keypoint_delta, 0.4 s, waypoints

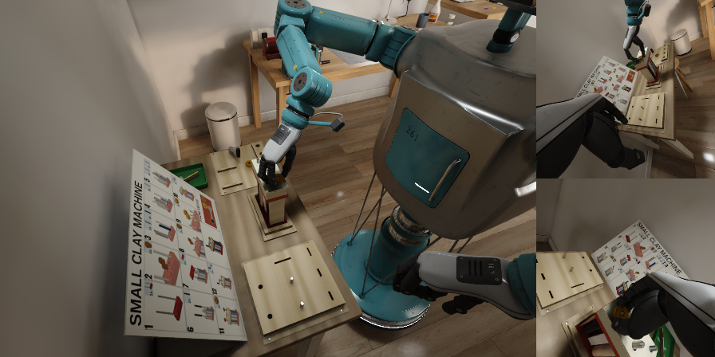R 12 473 455, -1 100 1, -78 0 -63, 20, tips 15 29 124, 24 63 125, 6 64 125. L 221 414 145, 0 100 0, 90 0 -44, 35, tips 15 -12 125, 15 -81 126, 7 -43 74. Base. Camera 667, -2 72 69, 100 3 0

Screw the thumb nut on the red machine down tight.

R499501501492499468505499531t502514496i498492498m500493497 L500500500503500498495500502t500500500i500500500m500500500 B500500500
